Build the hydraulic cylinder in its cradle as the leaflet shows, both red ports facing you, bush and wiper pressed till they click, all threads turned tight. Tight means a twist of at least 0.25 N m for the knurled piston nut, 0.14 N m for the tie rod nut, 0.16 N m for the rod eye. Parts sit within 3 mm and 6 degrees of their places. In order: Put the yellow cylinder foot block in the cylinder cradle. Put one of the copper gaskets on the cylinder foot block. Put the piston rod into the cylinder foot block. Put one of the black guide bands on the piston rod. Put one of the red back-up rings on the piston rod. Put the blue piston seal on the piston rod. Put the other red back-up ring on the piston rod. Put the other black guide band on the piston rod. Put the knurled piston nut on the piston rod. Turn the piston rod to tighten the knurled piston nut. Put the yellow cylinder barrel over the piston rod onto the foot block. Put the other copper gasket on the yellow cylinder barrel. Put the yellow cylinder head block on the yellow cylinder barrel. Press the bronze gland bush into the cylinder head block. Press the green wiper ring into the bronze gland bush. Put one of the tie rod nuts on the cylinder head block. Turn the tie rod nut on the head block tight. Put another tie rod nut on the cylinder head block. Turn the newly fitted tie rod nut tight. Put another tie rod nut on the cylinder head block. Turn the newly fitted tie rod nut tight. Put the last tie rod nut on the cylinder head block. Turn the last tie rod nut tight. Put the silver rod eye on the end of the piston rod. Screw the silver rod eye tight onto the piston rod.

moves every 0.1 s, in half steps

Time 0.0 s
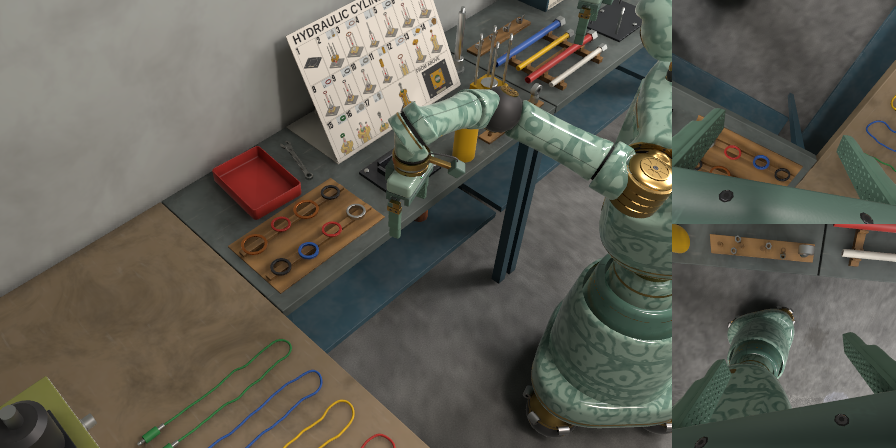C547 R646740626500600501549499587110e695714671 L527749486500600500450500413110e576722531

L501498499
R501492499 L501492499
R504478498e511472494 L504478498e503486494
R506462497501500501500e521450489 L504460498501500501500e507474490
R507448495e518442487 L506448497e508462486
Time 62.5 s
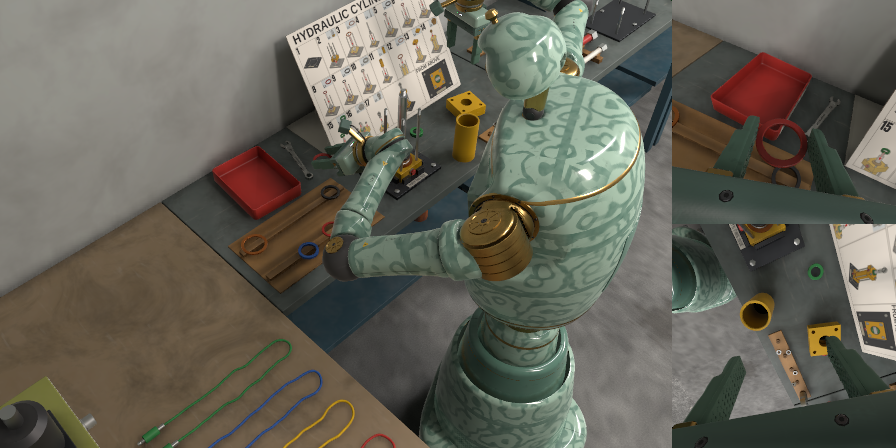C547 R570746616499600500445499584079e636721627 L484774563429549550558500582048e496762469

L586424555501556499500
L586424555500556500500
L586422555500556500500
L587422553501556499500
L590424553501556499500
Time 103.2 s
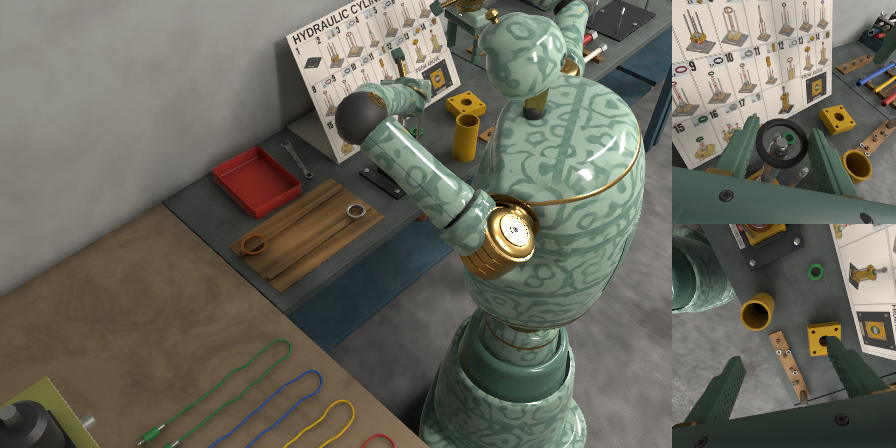C547 R571746616499600500445499584079e636721627 L533750592504549587600501495048e504690486

L501568499
L500576500
L500584500
L500590500
L501594499499500501500
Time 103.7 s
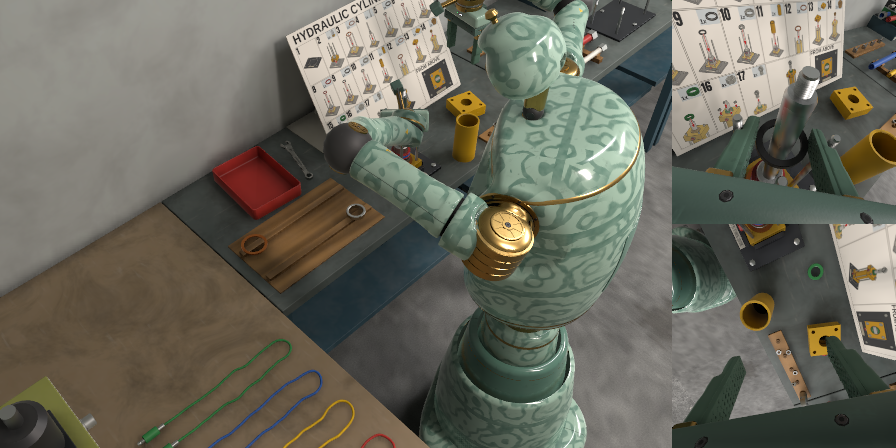C547 R570746616499600500445499584079e636721627 L533772593504548587600501495048e498711489

L501590499
L501572499
L501548499
L500524497
hold
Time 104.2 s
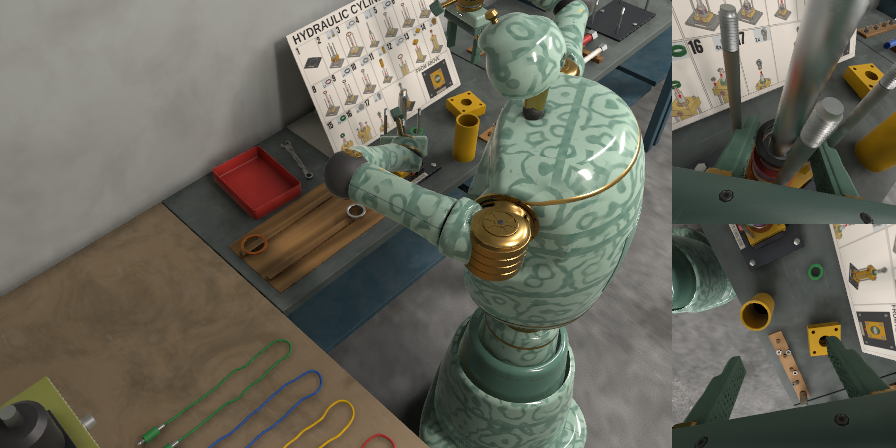C547 R570746616499600500445499584079e636721627 L533789593503549587600501495048e498727491

hold
hold
L500506500
L500514500501500499500
L501518499
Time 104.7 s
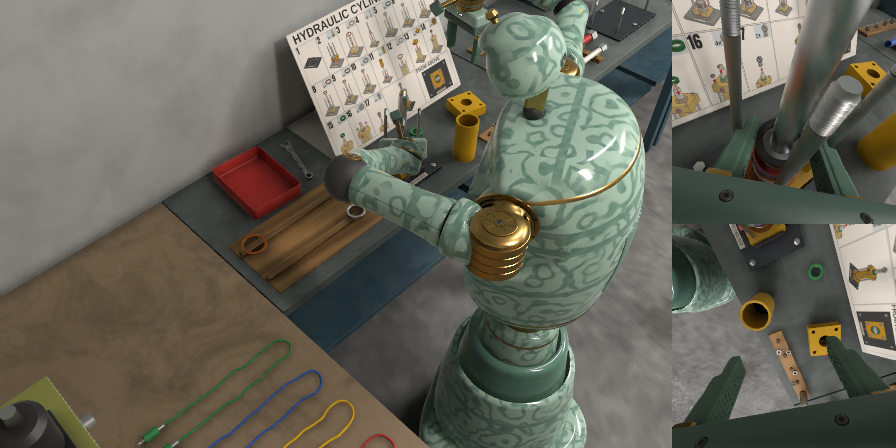C547 R571746616499600500445499584079e636721627 L533791593504549587600501495048e498728491

L499514499
L499508499
hold
hold
hold
L501510499
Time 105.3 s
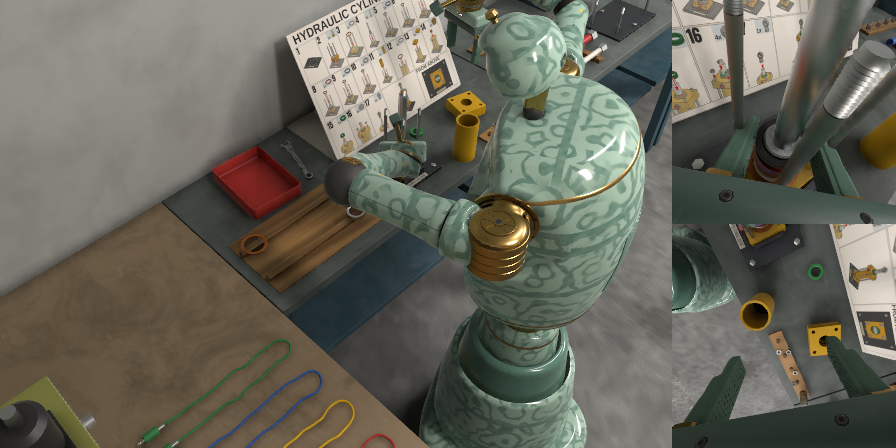C547 R571746616499600500445499584079e636721627 L533793592504548587600501495048e498731490

L501518499
L501514499
hold
hold
L500504497497500500510
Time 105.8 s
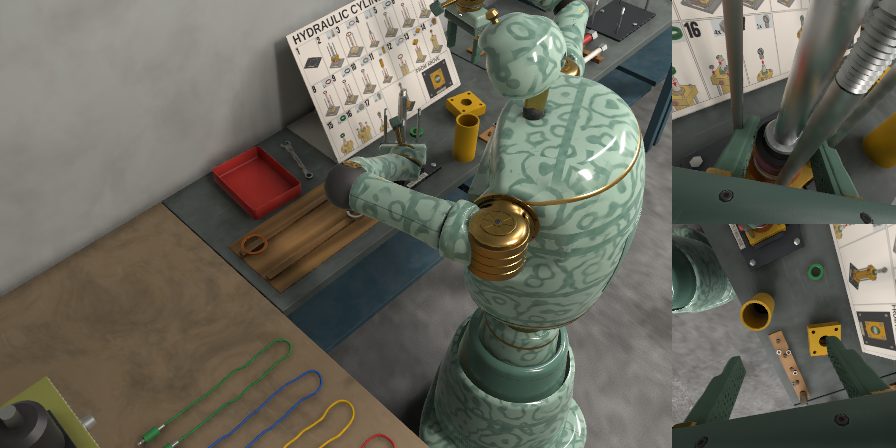C547 R571746616499600500445499584079e636721627 L533795592504548588600501495048e498733490

L500504497497500500504
L501500484
L498494463
L496488439
L494484421
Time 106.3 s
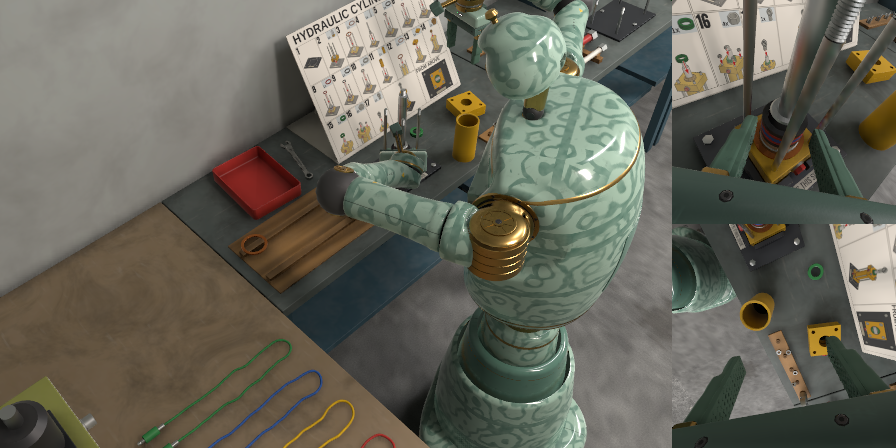C547 R571746616499600500445499584079e636721627 L532793583503549587600501496052e494732485

L481490412500500500512
L458504413
L436518416
L422526420499500499500
L418530421
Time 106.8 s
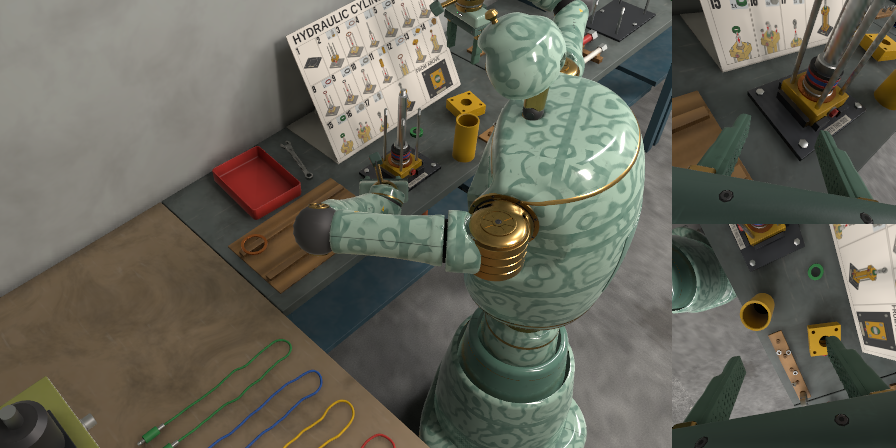C547 R570746616499600500445499584079e636721627 L517797560503549587600501496064e484732461

L418530424499500499500
L429526435
L449518453
L471510473
L488504489
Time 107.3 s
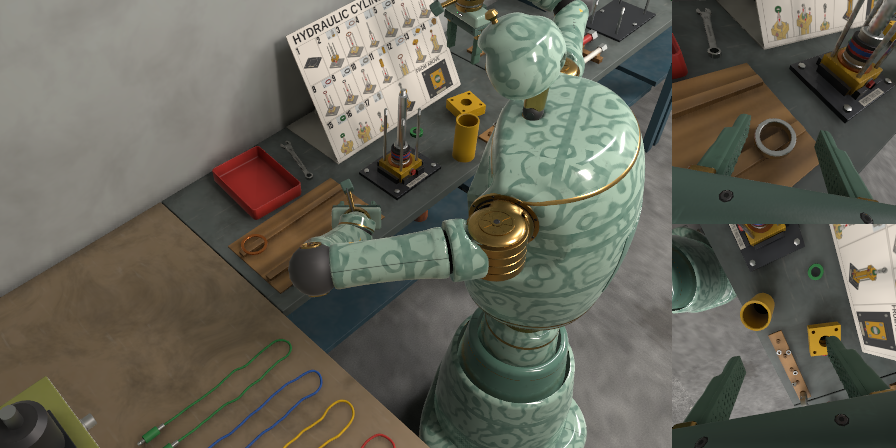C547 R570746616499600500445499584079e636721627 L502802546504550587600500496064e483735441

L499500499500498500500
hold
hold
L498522514
L497542527
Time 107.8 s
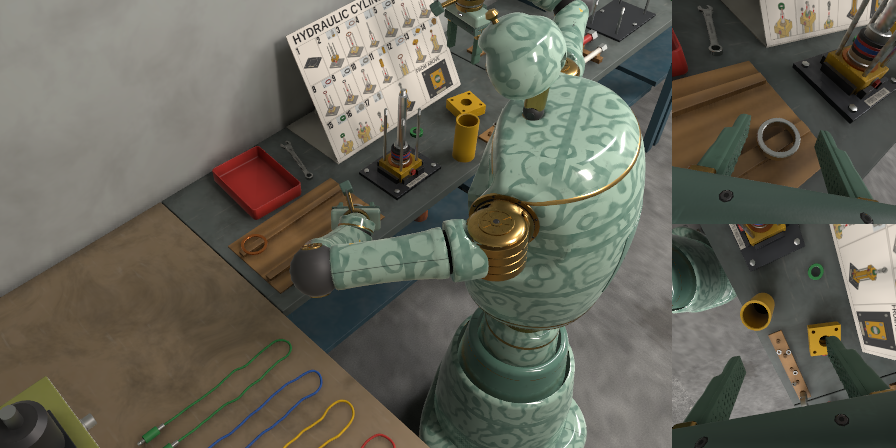C547 R571746616499600500445499584079e636721627 L502805549503550587600500496064e483737442

L500540524
L499526516501500501500
L502514507
L501504501
hold
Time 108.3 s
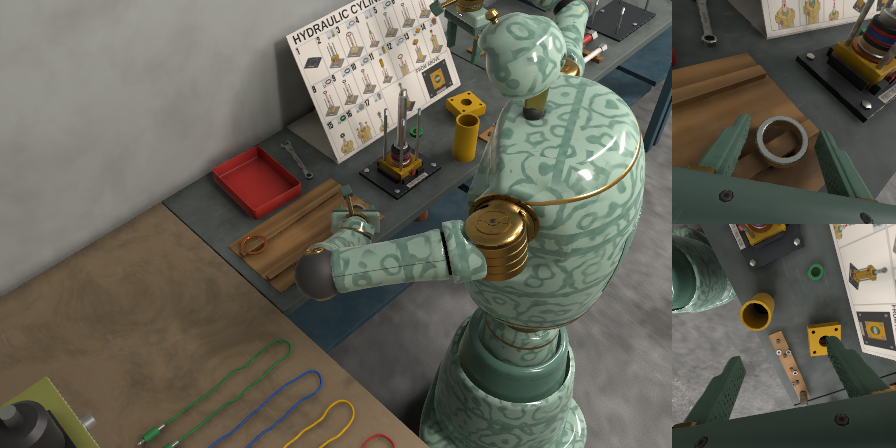C547 R570746616499600500445499584079e636721627 L502810552503549587600501496064e484744445

L500498500500500500460
L500498500500500500460
L500500500500500500460
L501500499500500500490
L501500499500500500490
L501500499500500500490
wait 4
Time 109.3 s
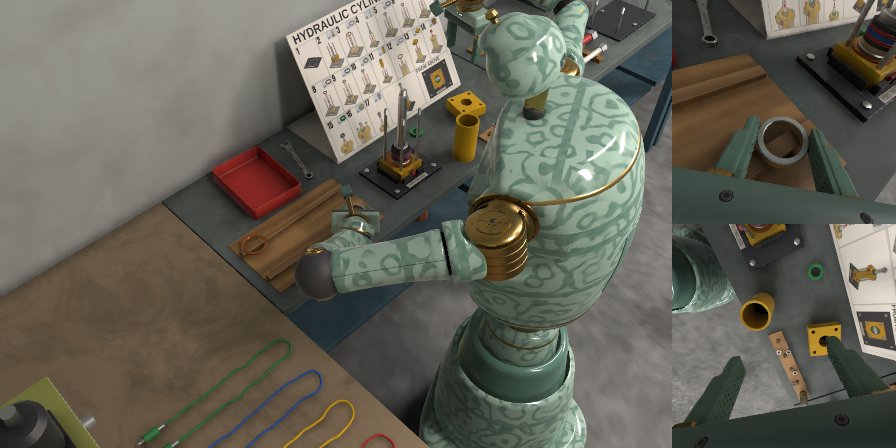C547 R570746616499600500445499584079e636721627 L502810552503549587600501496047e484744445

L500474500
L503446506
L514420521
L527404536
L534396545
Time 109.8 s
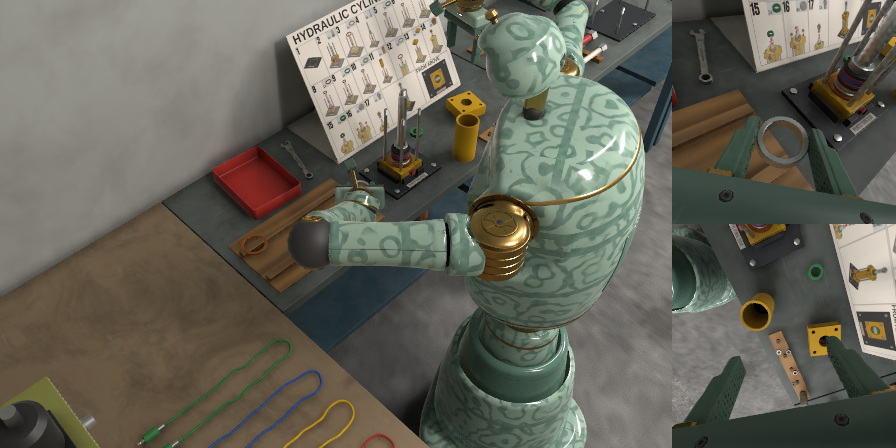C547 R570746616499600500445499584079e636721627 L506792557503550587600501496047e482729450

L539396549
L539396549
L537396548
L539394549503502500500
L537394551
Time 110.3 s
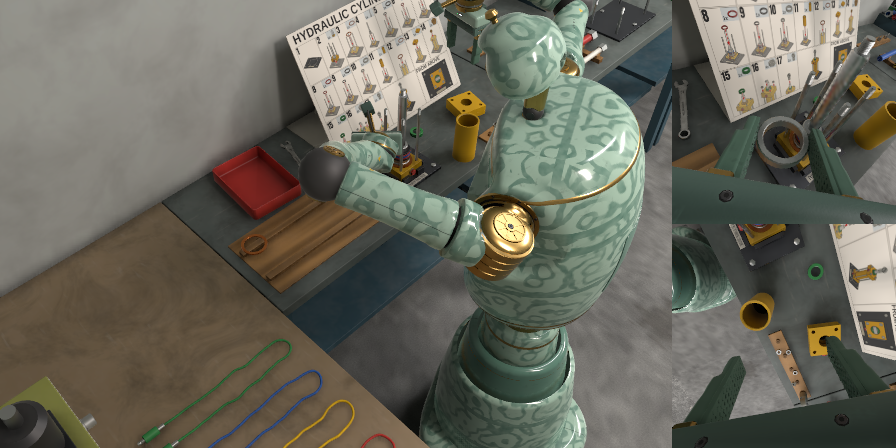C547 R570746616499600500445499584079e636721627 L517763571504549587600500496047e489702465

L537396551
L542402552
L552424564
L558452573
L549478565
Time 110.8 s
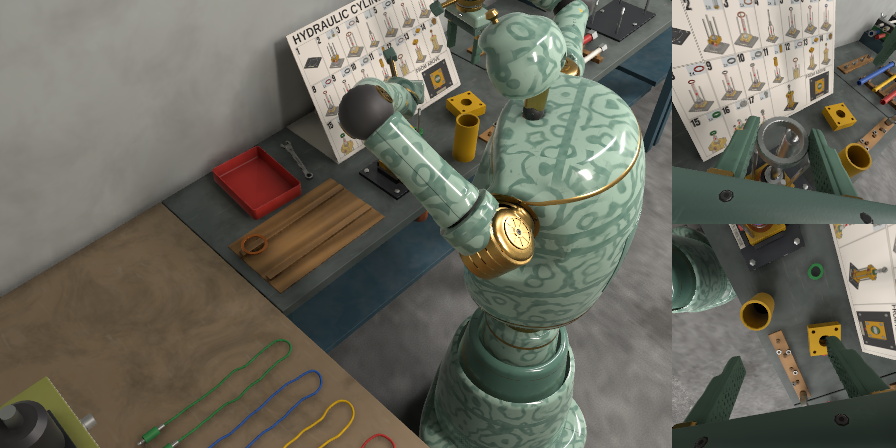C547 R571746616499600500445499584079e636721627 L530744588504549587600500495047e507681479

L534494545
L516500521
hold
hold
hold
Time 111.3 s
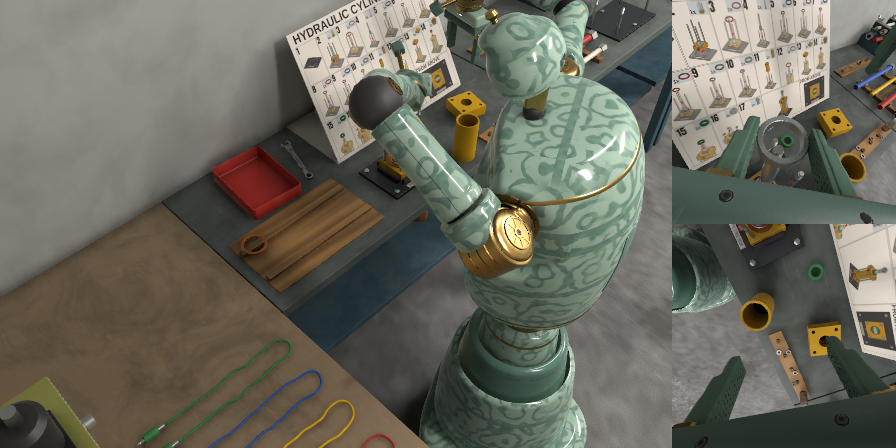C547 R570746616499600500445499584079e636721627 L533744592504549587600500495047e511680485

hold
L501498499
L501506499
L500522500
L500538500
L500552500499500501500
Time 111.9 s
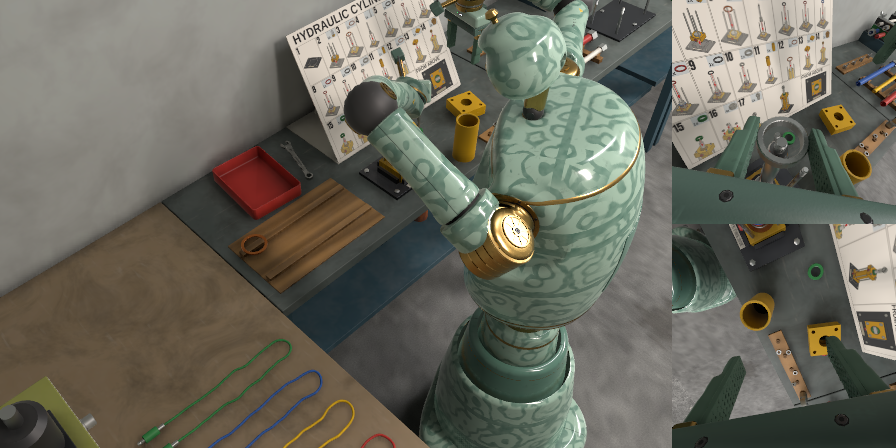C547 R570746616499600500445499584079e636721627 L533750592504549587600500495047e509684486

L501564499
L501572499
L500580500e467580513
L500588500
L501592499
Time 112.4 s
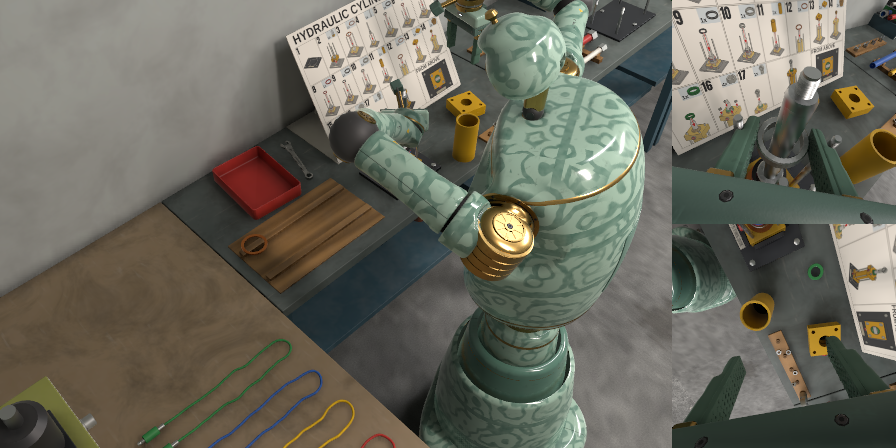C547 R570746616499600500445499584079e636721627 L533772593504549587600501495047e502704491

L503594497
L501582499
L500560497
L500534497
hold
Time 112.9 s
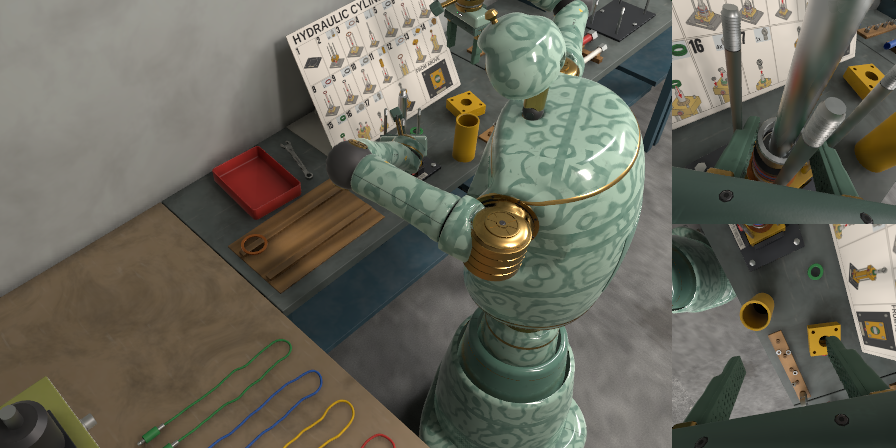C547 R570746616499600500445499584079e636721627 L533789592503549587600501496047e499722493

L500500500
hold
hold
R482500487500500500464 L501506499
R461502472 L501514499
R437504456 L500518500
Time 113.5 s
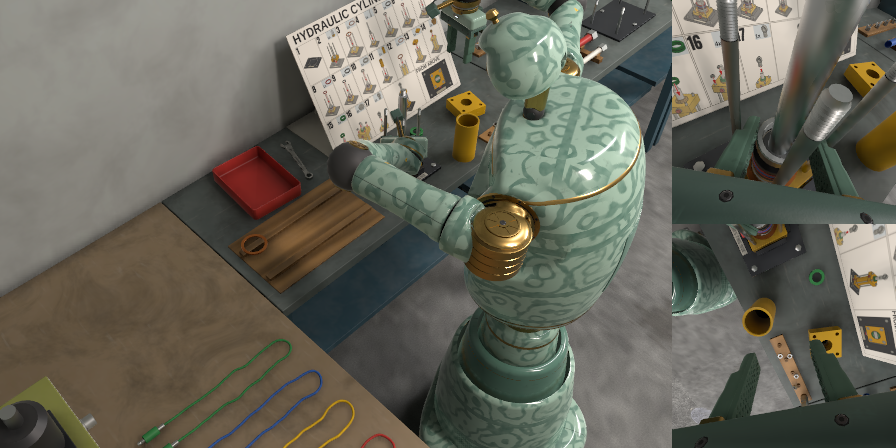C547 R566747613499600500445499584043e631722629 L533790593503549587600501495047e500724493

R420504445501500499500 L499514501
R411504437 L500508500
R408504434499500499500e380490506
R411504437e389484496
R417504443e398486487
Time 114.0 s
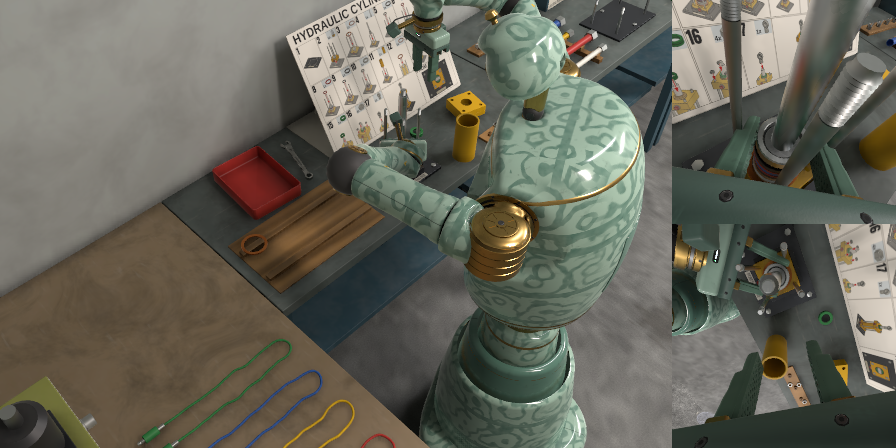C547 R543748597501600501445500584043e599720632 L533792593504549587600501496047e499726493

R435504456e422490485
R456502471e453492489
R480500487e474498493
R493498496500500500500e493500499
R500498500
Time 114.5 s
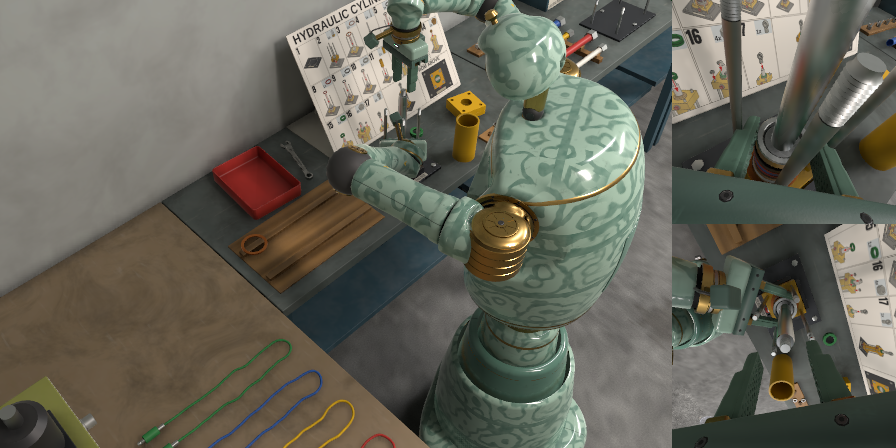C547 R532749590501600501445500584043e587719629 L533792593504549587600501496047e499726493

hold
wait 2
R500500500
hold
hold
R500524500500506500500
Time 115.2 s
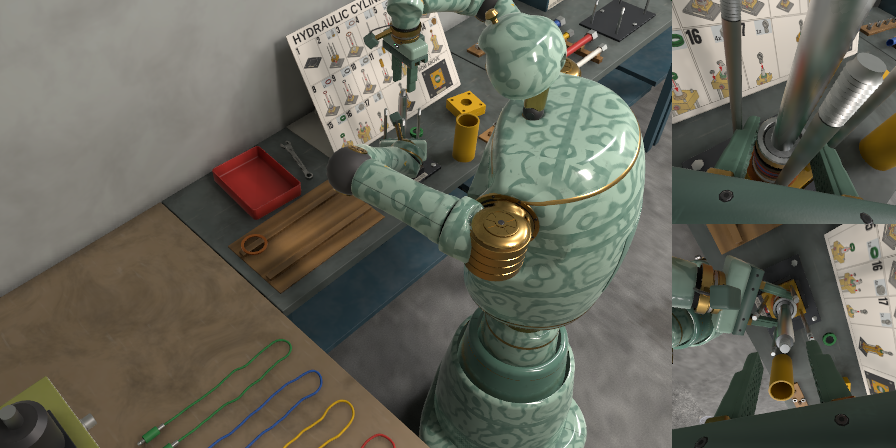C547 R532749590501600501446500584043e587719629 L533792593504549587600501496047e500726493

R499548501500510503500
R499552501500510503500
R500544500500510500500
R500526500500506500500
R500508500500502500460
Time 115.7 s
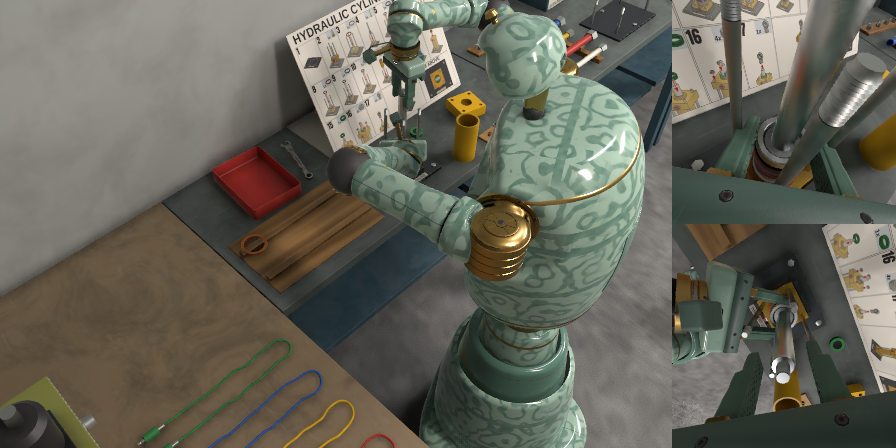C547 R532760590500600501452499588042e589726630 L533792593504549587600501496047e500726493

R501500499500500500460
R501498499500500500471
hold
R500498500500492500500
R500498500500452500500
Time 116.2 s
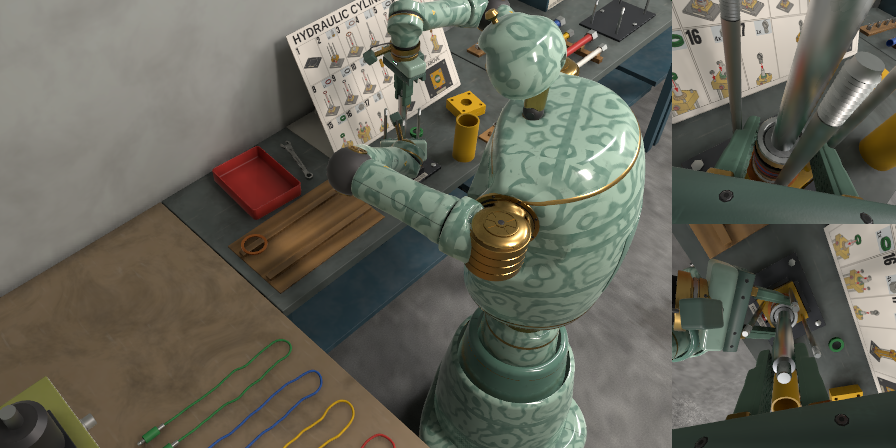C547 R532760590500600501447499585021e589726630 L533792593503549587600501496047e500726493

R500498500500410500500
R500498500500390500500
R500498500500386500500
R500498500500386500500
R500498497500386500500 L501500496
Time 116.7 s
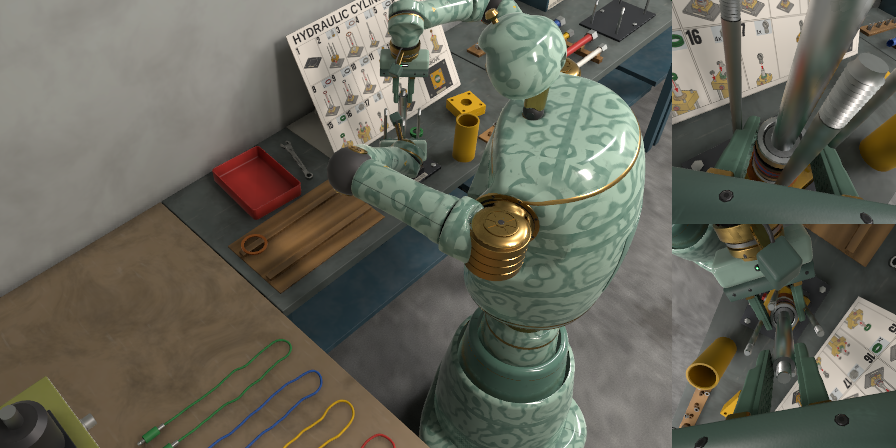C547 R532760590500600501400500498021e590721630 L533792593503549587600501496047e500726493

R500498497500386500500
R499498499500386500500
R500498500500386500500
R500498500500386500500
R501498499500386500500
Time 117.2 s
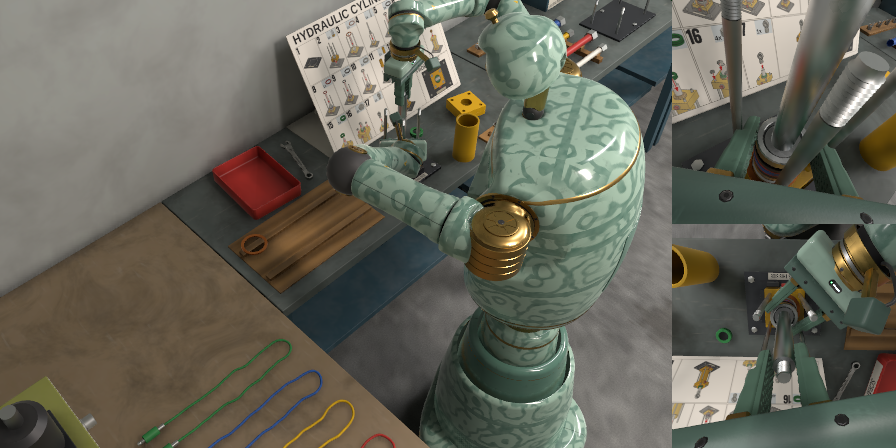C547 R532760590500600501454501411021e591717630 L533792593503549587600501496047e499726493

R500498497500386500500 L500498497
R500498497500386500500
R501498499500386500500 L501498499500502500500
R501498499500388500500
R501498499500388500500
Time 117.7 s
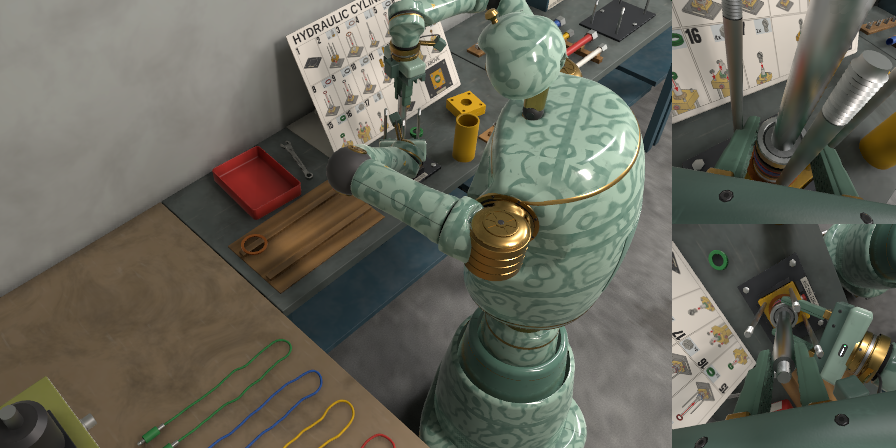C547 R532760590500600501556501417021e592714630 L533792593504549587600501495047e499726493

R500498497500386500500 L501498499
R500498497500386500500
R501498499500386500500
R501498499500386500500
R501498499500386500500
